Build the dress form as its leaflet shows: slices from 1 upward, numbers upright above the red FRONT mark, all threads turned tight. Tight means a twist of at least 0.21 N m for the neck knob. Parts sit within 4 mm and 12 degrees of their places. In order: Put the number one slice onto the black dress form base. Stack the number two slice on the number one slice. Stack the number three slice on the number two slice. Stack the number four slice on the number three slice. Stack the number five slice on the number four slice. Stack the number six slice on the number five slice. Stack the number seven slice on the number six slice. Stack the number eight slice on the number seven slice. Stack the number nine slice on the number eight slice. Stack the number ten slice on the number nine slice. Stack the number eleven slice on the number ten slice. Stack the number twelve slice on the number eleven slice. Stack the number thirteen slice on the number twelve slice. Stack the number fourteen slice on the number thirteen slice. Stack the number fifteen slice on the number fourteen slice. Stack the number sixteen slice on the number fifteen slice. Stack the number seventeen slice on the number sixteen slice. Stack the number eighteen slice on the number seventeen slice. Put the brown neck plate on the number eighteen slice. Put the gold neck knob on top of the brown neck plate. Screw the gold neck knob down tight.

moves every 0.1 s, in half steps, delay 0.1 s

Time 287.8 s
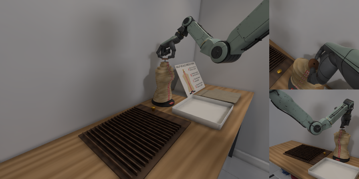C518 R556523476488598483419500558023t522527629i522585630m508553578r487550569e609510400

R500502497
R501502499
R503502500
hold
R501502501
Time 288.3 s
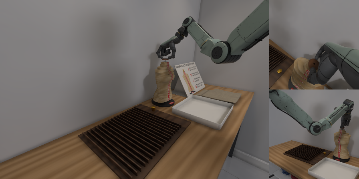C518 R557523476488598483419500558023t522527629i522585630m508553578r487550569e609510399

R500502503
R499502501
R499504499
R499508499
R499510499
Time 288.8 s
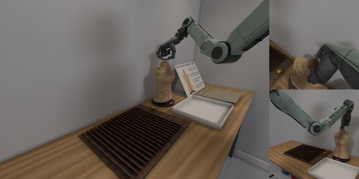C518 R557524476488598483419500558023t522527629i522585630m508553578r487550569e609510399

R500512500
R500512500
R500508500
R500504500
hold
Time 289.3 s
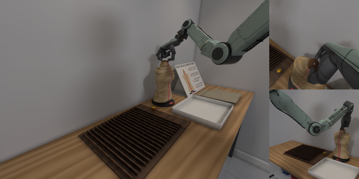C518 R557527476488598483419500558023t522527629i522585630m508553578r487550569e610511398

hold
Ri500497500r500501500
Rt500501500i500499500
Rt500499500i500500499r500499500
Ri500501499r500499500
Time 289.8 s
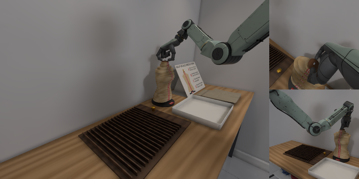C518 R557527476488598483419500558023t522527629i522585630m508553578r487551569e610511398

Rt500499500
Rt500497500i500503500m500499503r500499503
Rt500496500i500504501m500499507r500499506
Rm500500507r500499507
Ri499502500m500500507r500500506
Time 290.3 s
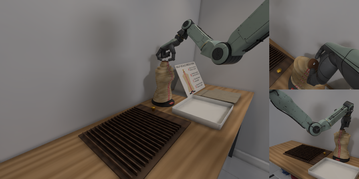C518 R557527476488598483419500558028t522523629i522589630m508552583r487549574e610511398

R501494499r500500504
R501484499m500500503r500500503
R500470500
R500460500
R499470499m500500501
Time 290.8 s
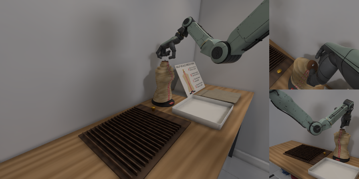C518 R557522476488598483419500558030t522522629i522590630m508552589r487549579e609510399

R500486500
hold
R500500500
hold
Rt500499503i499502505
Rt500492512i498512514
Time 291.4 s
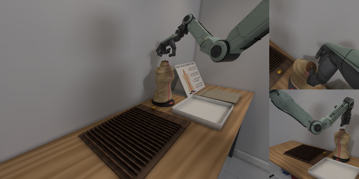C518 R557519476488598483419500558030t522522629i522590630m508552590r487549580e609509401

Rt502479519i497525518
Rt498470514i499526512
Rt500474505i500519503
Rt497486500i501509499
hold
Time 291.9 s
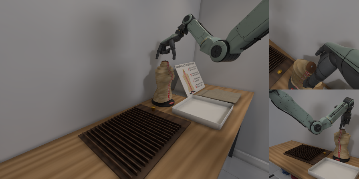C518 R557520476488598483419500558079t522490648i519623649m508552590r487549580e609509401

Rt498499500
hold
R497500497t500502501i500492502
R492502489501498499500t500505501i500488502
R483504477501494499500t500508501i500487501
R475510466503490497500t500509500i500489500
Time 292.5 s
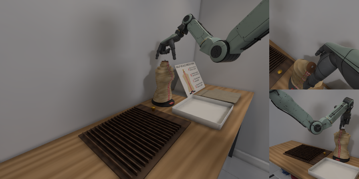C518 R556520474488598483418500557074t520491648i520615650m508552590r487549580e608510399

R469518460503488497500t500510500i500490500
R464528454504488496500t500510500i500490500
R458534449506486497500t500511500i500490500
R457544445506486497500t500511500i500489500
R457550442506486497500t500511500i500489500
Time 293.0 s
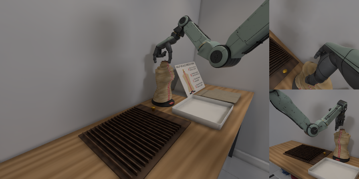C518 R547526464493599486412500548051t520506649i520600650m508552590r487549580e605515393

R457558442506484497500t500511500i500494500
R459566445507484496500t500511500i500495500
R465574447507484496500t500505500i500499500
R471580450507486499500t500501500i500494500m500500499r500500499
R476588456506488500500i500498500m500501500r500500501
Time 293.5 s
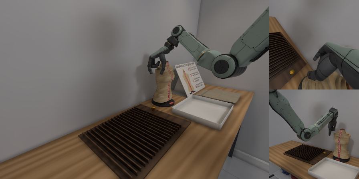C518 R535545447499600492406501534030t520521649i520589650m508552590r487549579e602526376

R483594460506488500500t500503500m500501500
R490596467506490500500t500502500i500498500r500500501
R495594475506490500500t500506499i500493499m500500497r500500497
R499592479506492500500t500502500i499500500m500499500r500500499
R500586483506494500500t500502500
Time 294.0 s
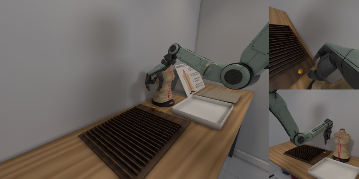C518 R532568439500600497403501525026t520524649i520584650m508553589r487549579e605531366

R502576487503496500500m500500502
R503564492503498500500i500501500r500500501
R501548496
R500532497
R500516500
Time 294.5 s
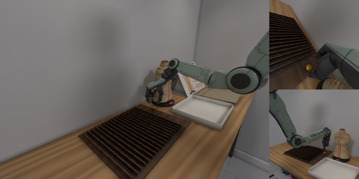C518 R532589436500600500402500521025t520525649i520586650m508552590r487549580e607533361

R500508500
hold
hold
R500502500
R501514499
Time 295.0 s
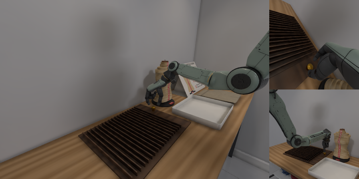C518 R532590436500600500402500521025t520525649i520586650m508552590r487549580e607533361

R501526499
R500530500
R500526500
R500520500
R500514500
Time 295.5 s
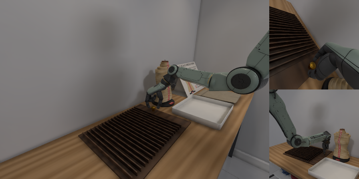C518 R532596436500600500402500521025t520525649i520586650m508552590r487549580e607533361

R500506500
hold
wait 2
Rt500503500i500496500
Rt500505500i501495500
Ri501494500
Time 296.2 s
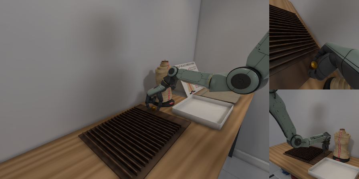C518 R532598436500600500402500521024t520526649i520586650m508552590r487549580e607533361

Rt500504500i501494500
Rt500504500i500495500
Ri500495500
R500500500500498500500t500504500i499500500
Rt500501500i500497499
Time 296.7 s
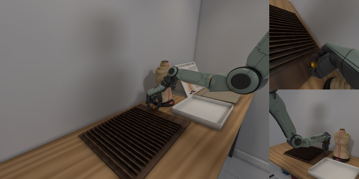C518 R532598436500600500402500521014t520532649i521579651m508552590r487549580e607533361

Rt500505499i501492498m500500498r500500498
Rt500509498i502488497m500499496r500500496
R500496500t500511497i502488497
R500488500t501512497i502488497m500500496r500500496
R500474500m500500496r500500497
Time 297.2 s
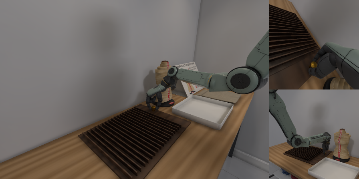C518 R532598436500600500402500520012t520533649i521577650m508552586r487549576e607533361

R500460500m500500496r500500497
R501446501m500500496r500501497
R499434504500502500500
R499422510499504499500m500500496r500501497
R498414513
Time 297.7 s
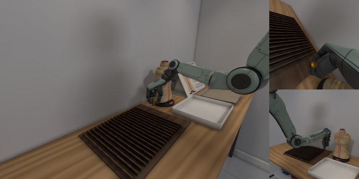C518 R532584436500600500402500522012t520534649i521577650m508552580r487550571e607533362

R501408518500504500500m500501497r500501497
R504402521500506500500
R505398525497506500500
R508396531497506500500
R514398537499506499500m500501499r500501499
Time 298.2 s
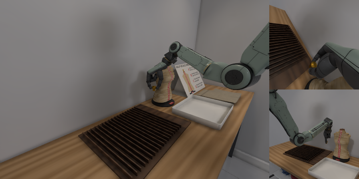C518 R533561441500600500403500526012t520534649i521577650m508553576r487551568e605530368

R520400540500508500500
R524400544500508500500
R528406548499508499500
R532414553499508499500
R539422557500508500500
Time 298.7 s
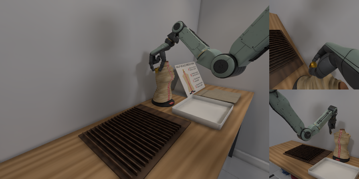C518 R540531454500600500406500533013t520534649i521577650m508554576r487552567e601519385

R542430557500508500500
R543438555500508500500
R543448553500508500500
R539460548501508499500
R534474540501506499500
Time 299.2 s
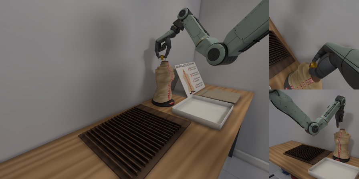C518 R550515468499600499408500540013t520534649i521577650m508554576r487552567e603511397

R527488530
R517496520500502500500
R508498511
R503498503501502499500
hold
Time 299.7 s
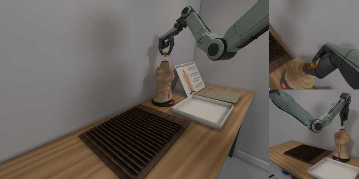C518 R556512475500600499410500543013t520534649i521577650m508554576r487552567e605507402

hold
hold
hold
R500508500503500500500
R499518499506500497500
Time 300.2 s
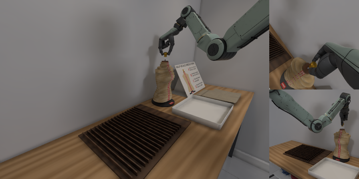C518 R557513475500600501410500544013t520534649i521577650m508554576r487552567e605507401

R497518497
R499512499
hold
R501500501
hold
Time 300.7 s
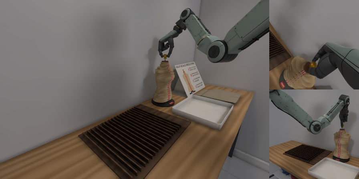C518 R556516475502600502410500543013t520534649i521577650m508554576r487552567e605509399

Rt502511497
hold
R499502499
R500504500
R500504500
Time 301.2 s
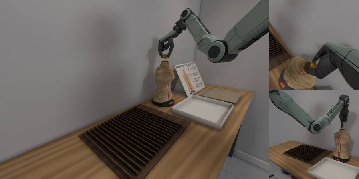C518 R556516475502600502410500543013t520534648i521577650m508554576r487552567e605509399

hold
R500500497
hold
R501500499
R501500501
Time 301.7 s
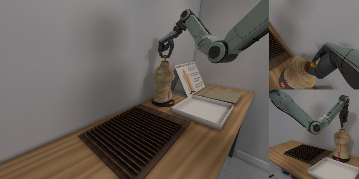C518 R556517475502600502410500543013t520534648i521577650m508554576r487552567e605509399

hold
R500500503
R500502500
R499504499
R499506499
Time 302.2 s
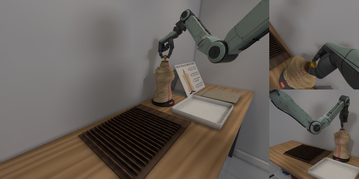C518 R556518476502600502410500543013t521534648i521577650m508554576r487552567e605510399

hold
R501502499
hold
hold
R500502500500518500500
R500502500500540503500
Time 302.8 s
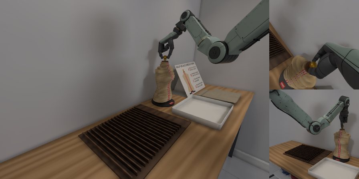C518 R556518475501600502410500543013t521534648i521577650m508554576r487552567e606510398

R501502499500562503500
R501502499499580501500
R501502499500588500500
R501502499500588500500
R501502499500588500500
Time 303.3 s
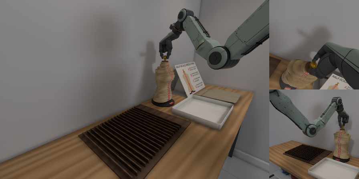C518 R556518476500600501459499591013t520534648i521577650m508554576r487552567e599516389

R501502499500590500500
R501500499500590500500
R500500497499586499500
R501500496499570499500
R501500496499550499500
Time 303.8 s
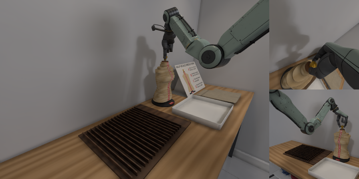C518 R556518476499600500532500595013t521534648i521577650m508554576r487552567e589513388

R501500496499526499500
hold
R501500496499502499500
hold
R501498499500500500500
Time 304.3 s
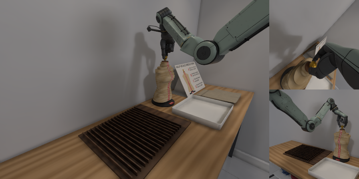C518 R556518476500600500553500585013t521534648i521577650m508554576r487552567e585509389

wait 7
Rt499510498
Rt500505499i501494499
Rt501500500i500501500
Rt500499500
hold
R500500500t500499500i500500499
Rt500498500i500501500
Rt499496500i499504500
hold
Rt499498500i499503500m500499505r500498505
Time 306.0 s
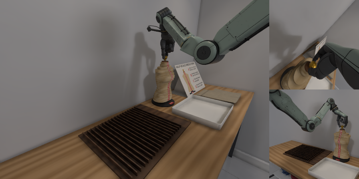C518 R557518476500600500553500585018t522531648i521581650m508554576r487552567e585509389

Rt499500500m500498508r500498506
R501500499500488500500t499500500m500498509r500499507
R507498496500468500500t499500500m500500504r500499507
R513498496500444500500m500500503r500499506
R517500497500426500500m500500503
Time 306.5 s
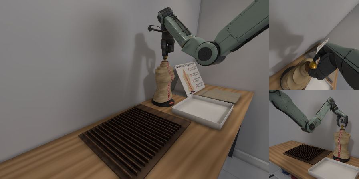C518 R557518475500600500538500592020t520529648i520584650m508552585r487549577e589513388

R520500500500416500500
R521500504499414501500m500500503r500500501
R518500507499412501500
R515500510499412501500m500501502
R514500511500412503500
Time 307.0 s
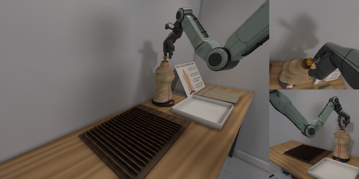C518 R562518476501600500468500595020t520529648i520584650m508552589r487549579e601517389

R513500513500412503500
R511500514499414501500
R508500514499428501500
R504500510499444501500
R503498506499464501500
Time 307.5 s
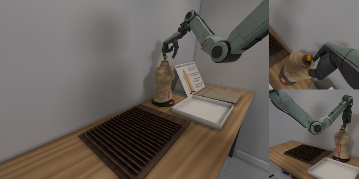C518 R565518479501600500410501543021t520529648i520584650m508552590r487549580e610508401

R500498503499484501500
R500500500499494501500
hold
hold
R513500485
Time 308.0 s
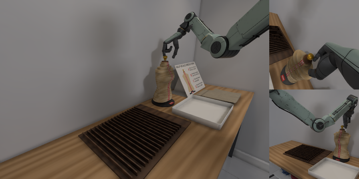C518 R565518480500600499404500526021t520529648i520584650m508552590r487549580e611504405

R524500468
R519500459
R503500455i500497499
R485502456
R472504466i500502500
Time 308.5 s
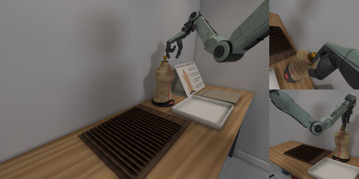C518 R569517472499600500404499528019t520529648i520581650m508553590r487549580e613511399

R466504483i500503500
R466502500i499504500
R470500512500500500500i499504501
R479500521i499505501
R487500527
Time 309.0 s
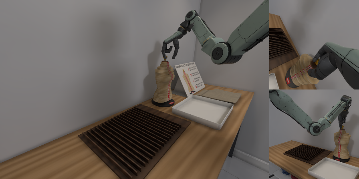C518 R561518469500600499404500527020t520529648i521582649m508553590r487549580e609511399

R496500532i498504501
R508502534
R521502530i498498500
R528500520i499495499
R532498507i500492499
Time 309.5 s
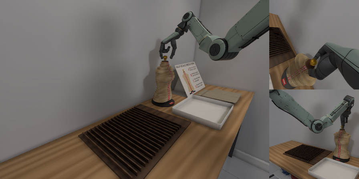C518 R560518476500600499404500526024t520529648i519591651m508553590r487549580e609506403

R534500495i500490498
R533500482i501487498
R524500468i502483498
R513500456i502484498
R493500453i501490498
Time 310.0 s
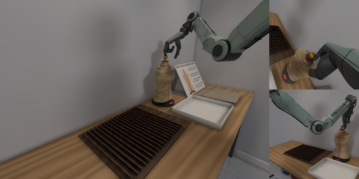C518 R568518476500600500404500528021t520529648i519585650m508553590r487549580e613508402

R473500464i500499500
R468504484i499505501
R470504501i499507501
R476500513i499505501
R480498520i499507501
